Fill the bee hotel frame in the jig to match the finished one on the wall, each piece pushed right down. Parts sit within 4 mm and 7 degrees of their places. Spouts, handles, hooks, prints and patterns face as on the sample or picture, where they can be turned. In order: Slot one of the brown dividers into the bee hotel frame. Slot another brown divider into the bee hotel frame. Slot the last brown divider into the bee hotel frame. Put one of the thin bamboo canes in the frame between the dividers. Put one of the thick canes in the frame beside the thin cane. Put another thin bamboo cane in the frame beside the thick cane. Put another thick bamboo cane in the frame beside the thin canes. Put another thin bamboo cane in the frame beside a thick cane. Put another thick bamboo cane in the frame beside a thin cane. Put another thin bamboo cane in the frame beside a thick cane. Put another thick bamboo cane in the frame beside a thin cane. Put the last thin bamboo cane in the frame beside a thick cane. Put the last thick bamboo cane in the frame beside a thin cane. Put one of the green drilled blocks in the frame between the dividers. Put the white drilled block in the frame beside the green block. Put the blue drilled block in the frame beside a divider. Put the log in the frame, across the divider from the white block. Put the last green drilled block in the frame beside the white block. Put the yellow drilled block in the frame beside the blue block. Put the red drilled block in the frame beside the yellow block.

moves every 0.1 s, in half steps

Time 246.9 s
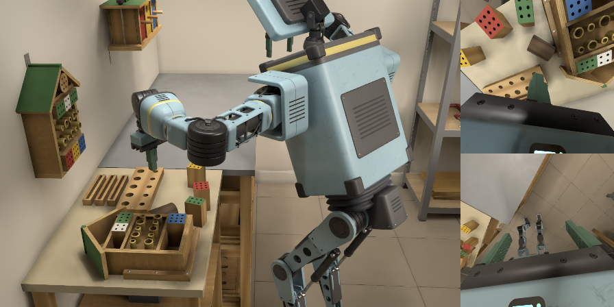C527 R548629716500600500572500569110e607609749 L439678574500600500438500422005e485627512

L502508494498480496540
L502510491495472493540
L503512490494468492539
L503514490495464490500
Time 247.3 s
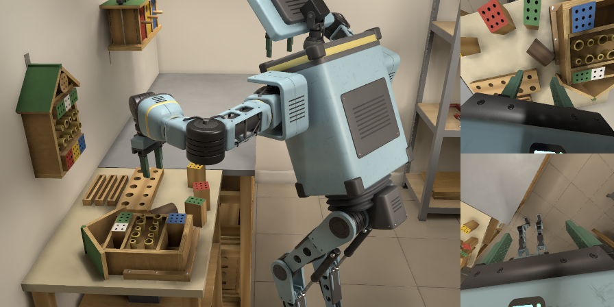C527 R548629716500600500572500569110e607609749 L440680572506600498456500410062e484626513

L503514490497464492500
L503512490497464492500
L505512488497464492500
L505514491498464490500e501504498
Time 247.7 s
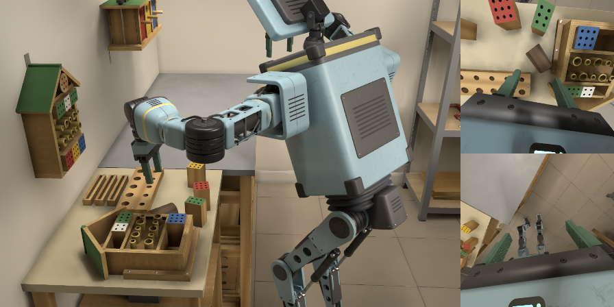C527 R548629716500600500572500569110e607609749 L440683570512599498478500402065e484626513

L503514490498464490500e500506500
L503512490498464490500e500504500
L505512491499464489500
L504514493501464490500
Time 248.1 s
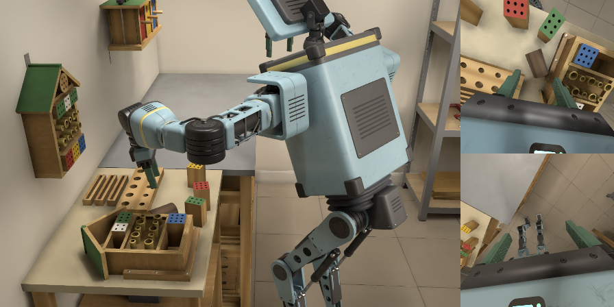C527 R548628716500600500572500569110e607609749 L441686568522598502509500400065e484626513

L504514493502466491500
L504512493502466491500
L504512493502464491500
L504514493503464490500
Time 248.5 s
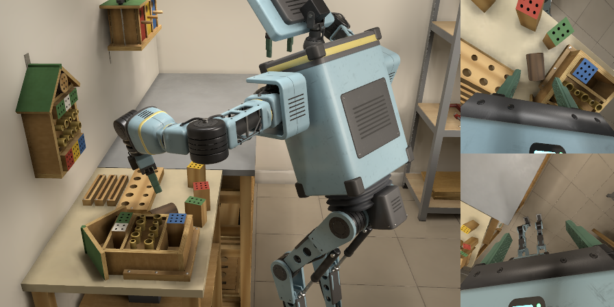C527 R548629716500600500572500569110e607609749 L442689566527596510535500406065e486626512

L504520493503464490500
L501530493505466491500e507506495
L501552496504472493500e501510498
L501572496504478495500e495508503
